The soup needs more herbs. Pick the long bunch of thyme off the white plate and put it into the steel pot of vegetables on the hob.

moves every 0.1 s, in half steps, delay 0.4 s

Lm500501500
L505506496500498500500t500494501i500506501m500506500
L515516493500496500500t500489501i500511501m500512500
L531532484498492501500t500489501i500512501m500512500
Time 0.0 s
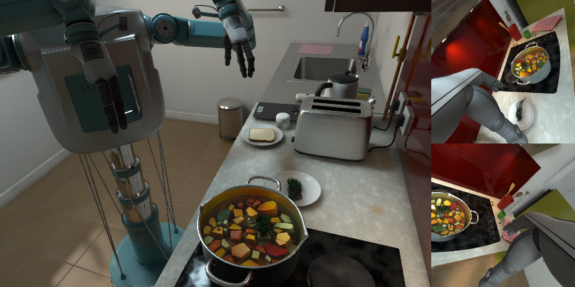C533 R445564381500600500540500408096t515488623i521606624m504606625e362524397 L512572458500600500460500592096t515512623i521394624m504394625e524569533

L547548476498486501500t500487500i500512500m500512500
L558562471497478503500t500495500i500502500m500501500
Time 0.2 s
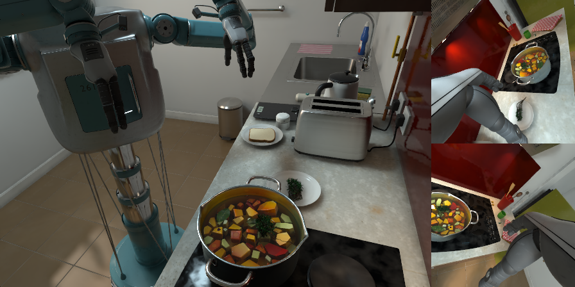C533 R445564381500600500540500408096t515488623i521606624m504606625e362524397 L512572458500600500460500592096t515512623i521394624m504394625e525569532

L563572467496474501500t500485501i500509501m500504500
L563576467496470501500t500497500i500502500m500503500
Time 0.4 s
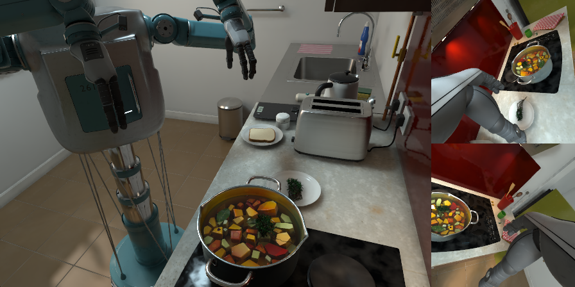C533 R445564381500600500540500408096t515488623i521606624m504606625e362524397 L514574457500600500458500591087t515504624i521403626m504402625e524570532

L563578467494466502500t500491500i500506500
L561580468494464502500t501484498i500510499m500507499
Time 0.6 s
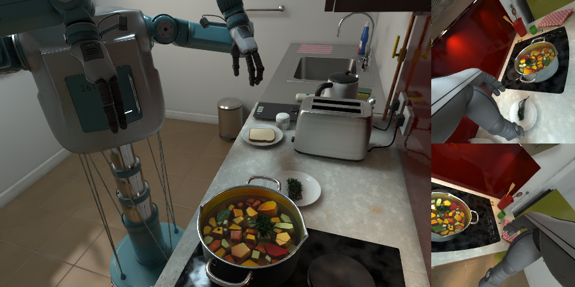C533 R445564381500600500540500408096t515488623i521606624m504606625e362524397 L520579454499600499453500588074t515498624i521410626m504409625e523574532

L557580469494462502500t500501500i500499500m500501500
L553580470494462502500t500508500
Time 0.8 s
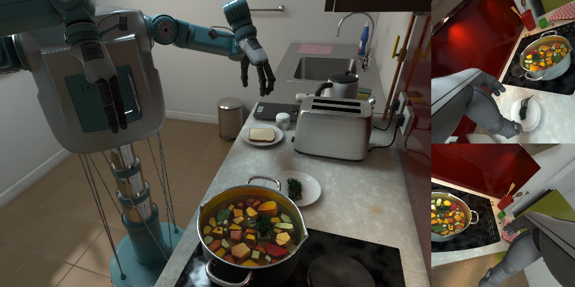C533 R445564381500600500540500408096t515488623i521606624m504606625e362524397 L526587450498600498444501583067t515492625i521412626m504409625e522578532

L552580473494464502500
L550584473494464502500
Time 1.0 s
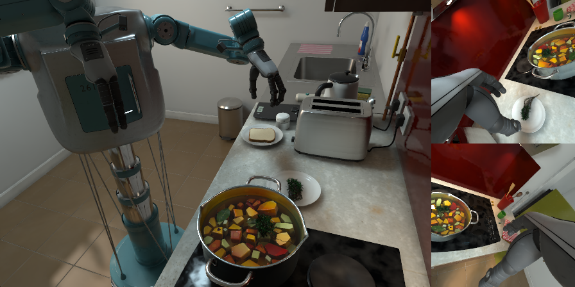C533 R445564381500600500540500408096t515488623i521606624m504606625e362524397 L531593448498600496437501578063t515491625i521414626m504411625e521581532

L546588475494464502500
L543592476494464500500
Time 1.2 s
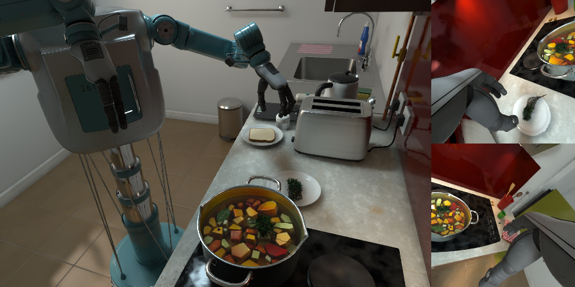C533 R445564381500600500540500408096t515488623i521606624m504606625e362524397 L539604444497600494425502566054t516484624i521417626m504414625e520584530

L539594479494466500500
L536598480494470502500
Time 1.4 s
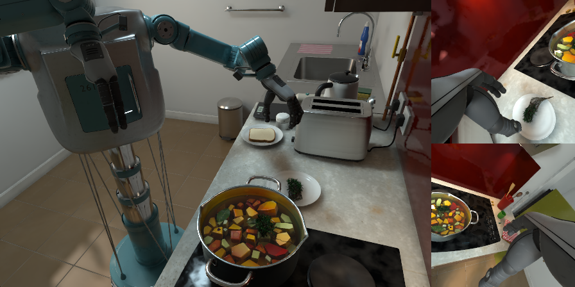C533 R445564381500600500540500408096t515488623i521606624m504606625e362524397 L544612441497600492417502556065t515493625i521413626m504412625e518588528

L531602484496474501500
L522596489498480501500
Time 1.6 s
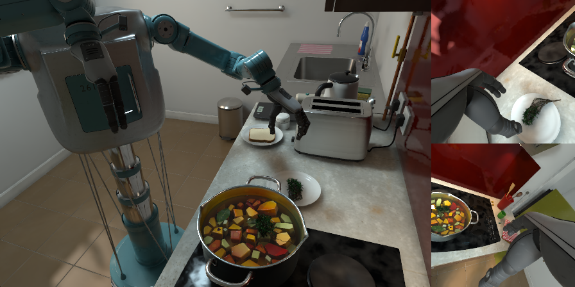C533 R445564381500600500540500408096t515488623i521606624m504606625e362524397 L548619439497600491412502547066t515494625i521413626m504412625e516593525

L512584492497488499500
L506566494497494499500
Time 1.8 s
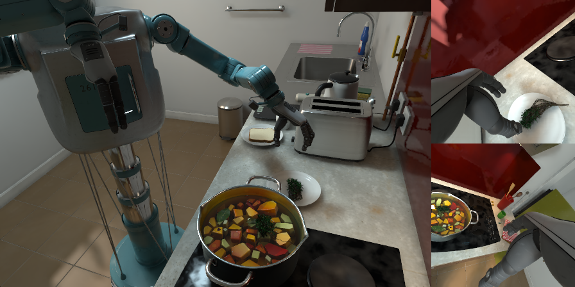C533 R445564381500600500540500408096t515488623i521606624m504606625e362524397 L553631436498599488406502534066t515494625i521413626m504412625e513598521

L503546497
L502524499
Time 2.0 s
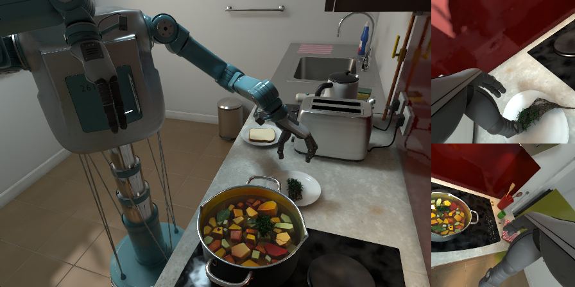C533 R445564381500600500540500408096t515488623i521606624m504606625e362524397 L556642435498599487403501526066t515494625i521413626m504412625e510602518

hold
hold
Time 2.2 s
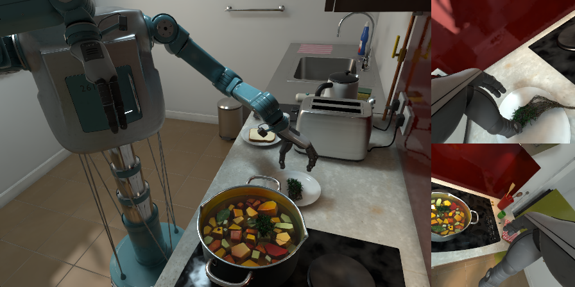C533 R445564381500600500540500408096t515488623i521606624m504606625e362524397 L557650434498599486403501522066t515494625i521413626m504412625e507606515

hold
L500508500t500497500i500501500m500503500
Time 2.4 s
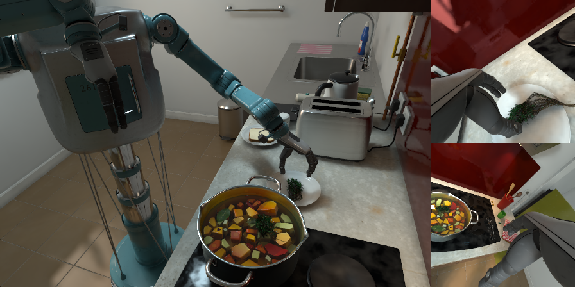C533 R445564381500600500540500408096t515488623i521606624m504606625e362524397 L557654434499599486402502522066t515494625i521413626m504412625e506607514

L500520500t500495500i500503500m500505500
L499534498m500505500
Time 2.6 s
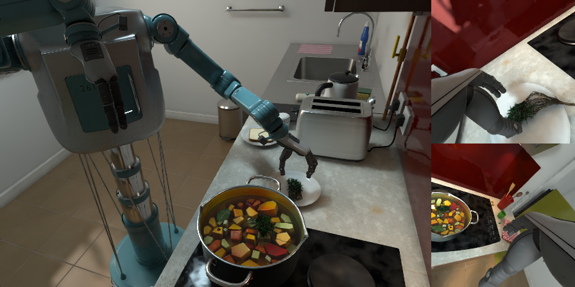C533 R445564381500600500540500408096t515488623i521606624m504606625e362524397 L557655434499599486402502522066t515494625i521413626m504412625e505607514

L499544498t500496500m500505500
L499546498t500496500i500503500m500505500
L500540500t500496500m500505500
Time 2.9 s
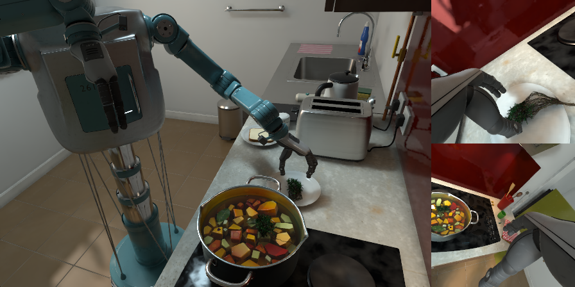C533 R445564381500600500540500408096t515488623i521606624m504606625e362524397 L557655434499599486402502522066t515494625i521413626m504412625e505608514

L500528500t500496500i500504500m500505500e498502494
L500518500t499496500i500504500m500505500
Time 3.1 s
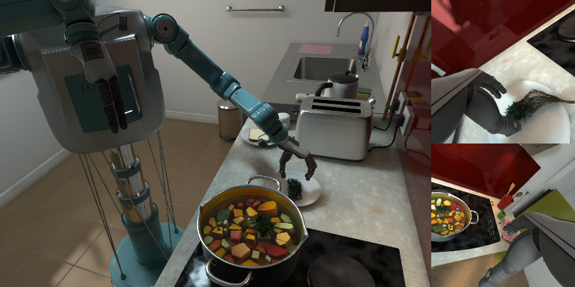C533 R445564381500600500540500408096t515488623i521606624m504606625e362524397 L557658434499599486402502522061t515491625i521414626m504416625e504608514

L502508499t499496500i500504500m500505500
Lt500496500i500505500m500505500
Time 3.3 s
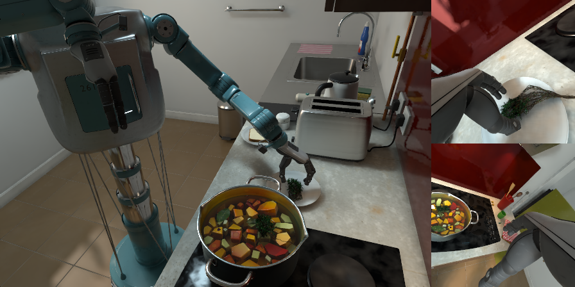C533 R445564381500600500540500408096t515488623i521606624m504606625e362524397 L557664434499599486402502522056t516488625i521416626m504419625e503610513

L500500500t500496500i500506500m500505500
Lt500496500i500506500m500505500
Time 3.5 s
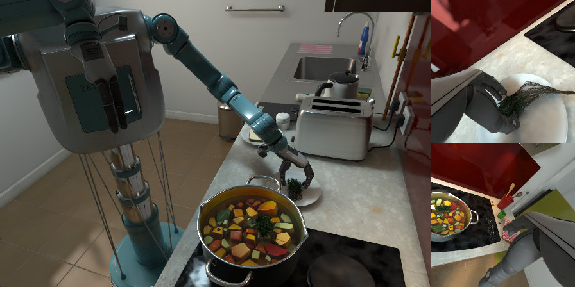C533 R445564381500600500540500408096t515488623i521606624m504606625e362524397 L557667434499599486402502522051t516486625i521418626m504422625e502610512

Lt500496500i500507500m500505500
Lt500501500i500507500m500500499
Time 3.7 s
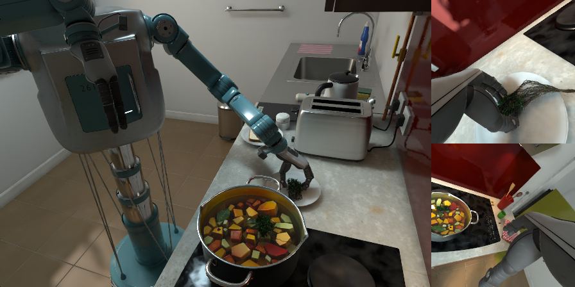C533 R445564381500600500540500408096t515488623i521606624m504606625e362524397 L557668434499599486402502522046t515484625i521421626m504425625e503610512

Li500507500
Lt500498499i500502499m500501499
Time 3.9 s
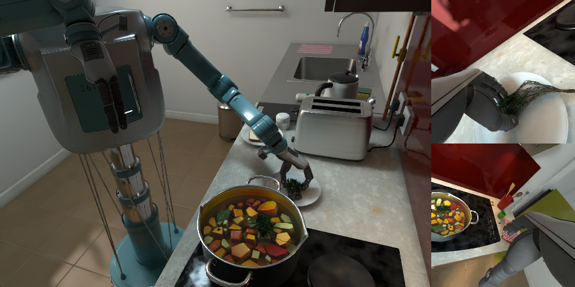C533 R445564381500600500540500408096t515488623i521606624m504606625e362524397 L557668433499599486402502522042t515482625i521423626m504427625e503610512

Lt500492499i500503499m500503500
hold
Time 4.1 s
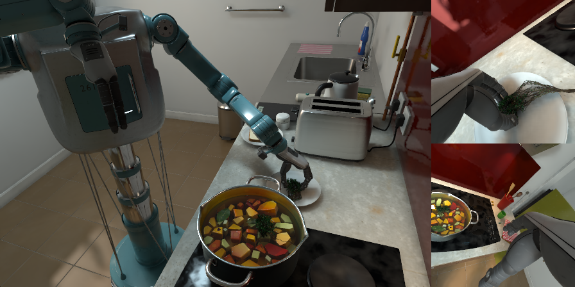C533 R445564381500600500540500408096t515488623i521606624m504606625e362524397 L557668433499599486402502522038t515481625i521428626m504429626e502610512

hold
L500494500t501495499
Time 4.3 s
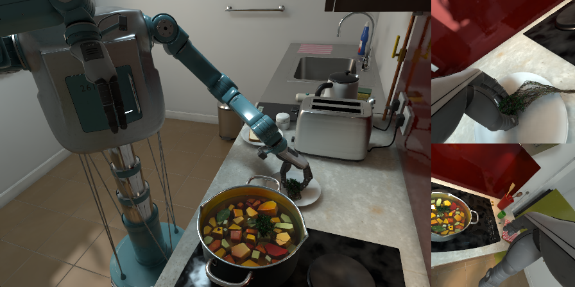C533 R445564381500600500540500408096t515488623i521606624m504606625e362524397 L557668434499599486402502522037t515482625i521431626m504429625e502610512

L500484500
L500470500
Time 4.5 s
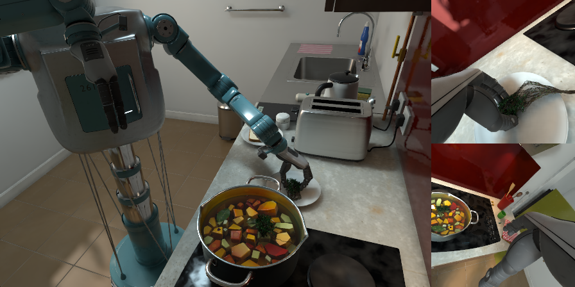C533 R445564381500600500540500408096t515488623i521606624m504606625e362524397 L557668434499599486402502522035t515481624i521431626m504430625e503610512

L500456500
L500442500
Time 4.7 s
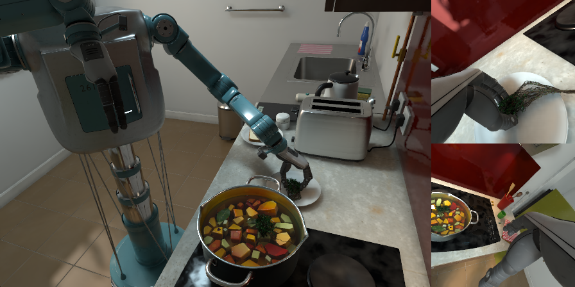C533 R445564381500600500540500408096t515488623i521606624m504606625e362524397 L557668434499599486402502522035t515480625i521431626m504430625e503610512

L500436500
L500446500
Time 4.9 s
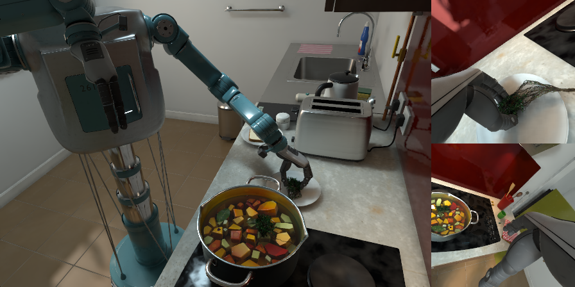C533 R445564381500600500540500408096t515488623i521606624m504606625e362524397 L557666434499599486402502522035t515480624i521431626m504430625e503610512

L500462500
L500482500
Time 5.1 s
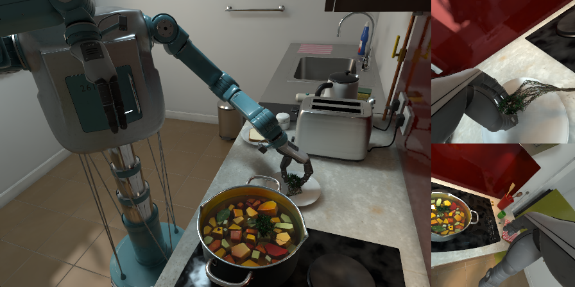C533 R445564381500600500540500408096t515488623i521606624m504606625e362524397 L557662434499599486402502522035t516480624i521431626m504430625e504609513

L500494500
hold
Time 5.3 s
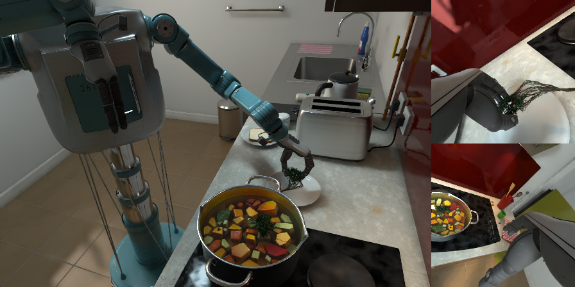C533 R445564381500600500540500408096t515488623i521606624m504606625e362524397 L557654434499599486402502522035t516480624i521431626m504430625e505607514

hold
L500486500
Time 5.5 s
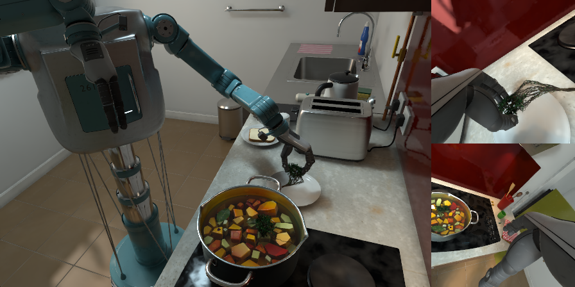C533 R445564381500600500540500408096t515488623i521606624m504606625e362524397 L557651434499599486402502522035t516480624i521431626m504430625e506606514

L500470500
L502446499
L499426498500498500500e522476497
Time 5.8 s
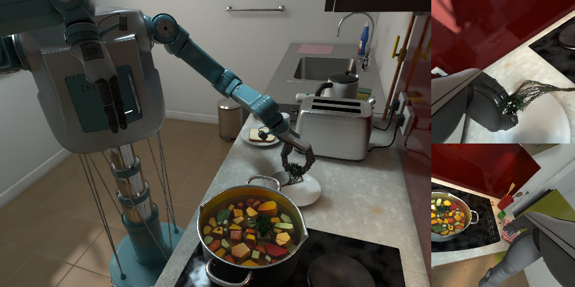C533 R445564381500600500540500408096t515488623i521606624m504606625e362524397 L557651434499599486402502522035t516480624i521431626m504430625e507606515

L496408495500494500500
L490398489501492497500
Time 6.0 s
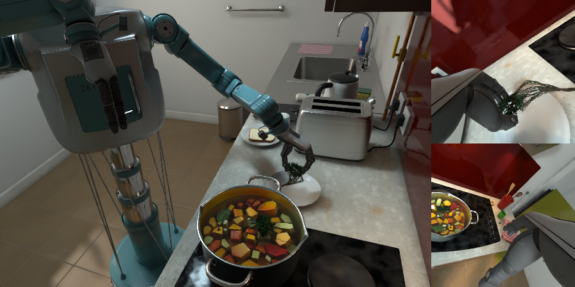C533 R445564381500600500540500408096t515488623i521606624m504606625e362524397 L557650434499599486402502522035t516480624i521431626m504430625e507606515

L475400474503490497500
L460410460503490497500
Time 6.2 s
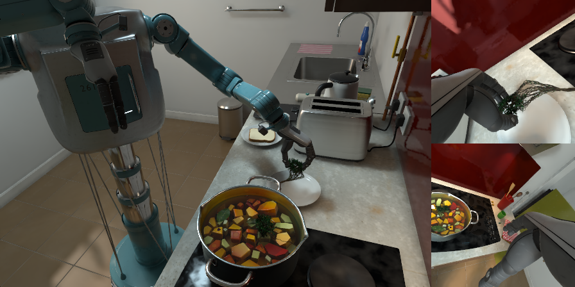C533 R445564381500600500540500408096t515488623i521606624m504606625e362524397 L557647434499599486402502522035t516480624i521431626m504430625e508605515

L444432444503488497500t499495500m500503499
L432450433503488495500
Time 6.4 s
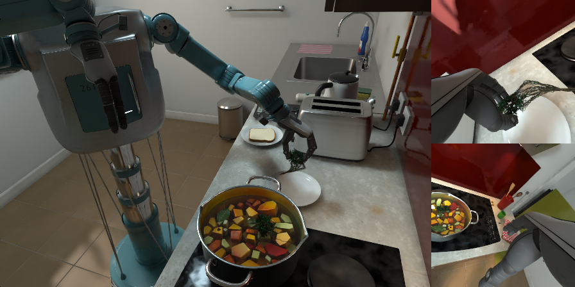C533 R445564381500600500540500408096t515488623i521606624m504606625e362524397 L557635433499599486402502520035t516480624i521431626m504430625e511602514

L426468425503486495500
L422480422501486496500t500494499i500503499
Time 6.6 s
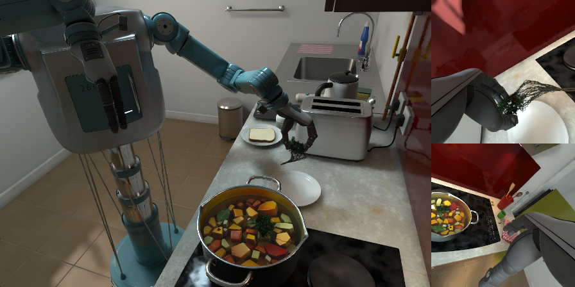C533 R445564381500600500540500408096t515488623i521606624m504606625e362524397 L555625431501599487401503516035t516480624i521431626m504430625e512600510

L420490421501486496500t501493499e460492408
L421496423503486495500
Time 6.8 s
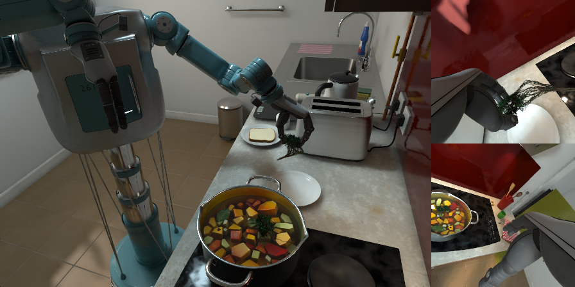C533 R445564381500600500540500408096t515488623i521606624m504606625e362524397 L551618427502599487401504513035t516480624i521431626m504430625e512599502

L422504422503486495500
L421512423501488496500
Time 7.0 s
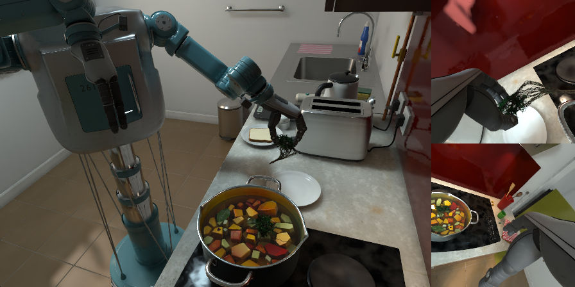C533 R445564381500600500540500408096t515488623i521606624m504606625e362524397 L542613418506599489400506507035t515481625i521431626m504431625e509599492

L423522424501488496500
L426532427501490497500
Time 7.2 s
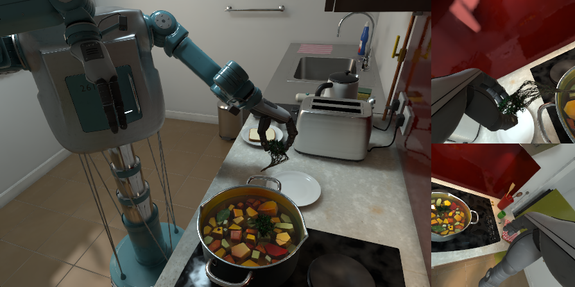C533 R445564381500600500540500408096t515488623i521606624m504606625e362524397 L534612410508599489400508502034t515480625i521432625m504431625e505598482

L432544433501492497500
L442556445501492497500
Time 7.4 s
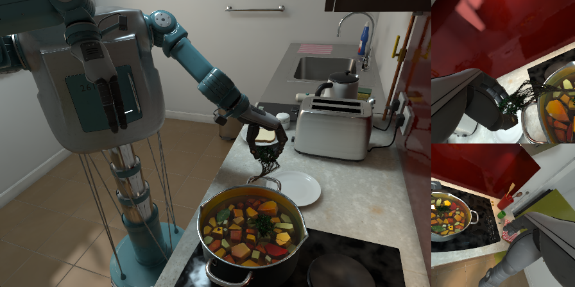C533 R445564381500600500540500408096t515488623i521606624m504606625e362524397 L526612402510599491401510497034t515480625i521431625m504431625e499597472

L458562461
L472564473
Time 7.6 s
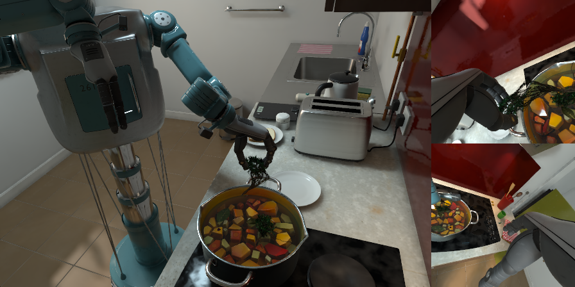C533 R445564381500600500540500408096t515488623i521606624m504606625e362524397 L517614394512599492401512493034t515480625i521431625m504431625e492596464

L484558484
L493548492
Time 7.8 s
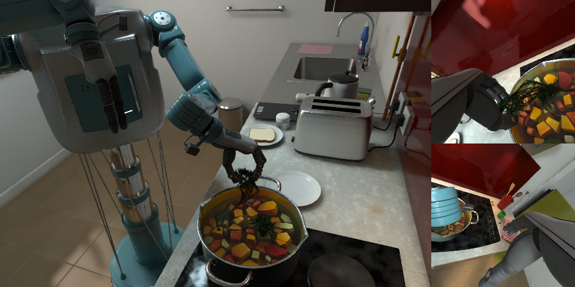C533 R445564381500600500540500408096t515488623i521606624m504606625e362524397 L512617388513599493401512490034t515480625i521431625m504431625e485594458

L497534497
L497522499
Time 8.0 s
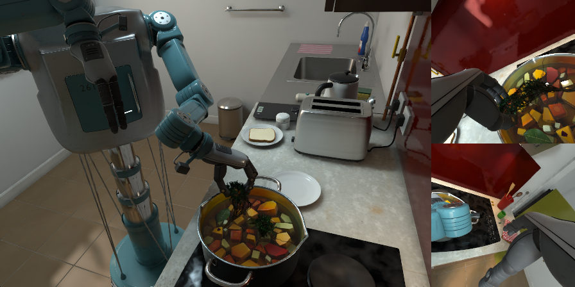C533 R445564381500600500540500408096t515488623i521606624m504606625e362524397 L505625382514599494402513487034t515480625i521431625m504431625e479593454

L500510500
L500504500
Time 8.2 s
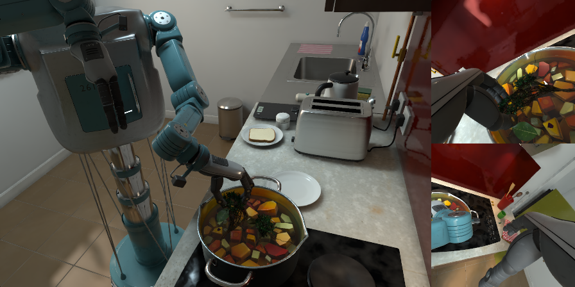C533 R445564381500600500540500408096t515488623i521606624m504606625e362524397 L504631380514599494402513487034t515480625i521431625m504431625e476594453

hold
hold
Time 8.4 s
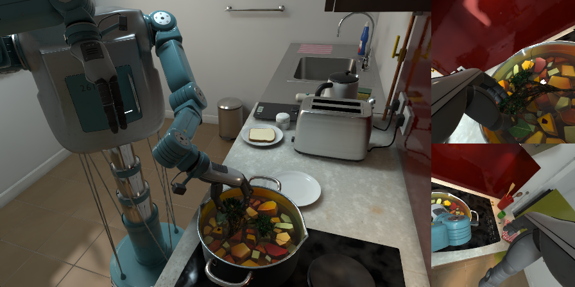C533 R445564381500600500540500408096t515488623i521606624m504606625e362524397 L503635380514599494402513487034t515480625i521431625m504431625e474594453

hold
L500498500t500497500i500502500m500501500
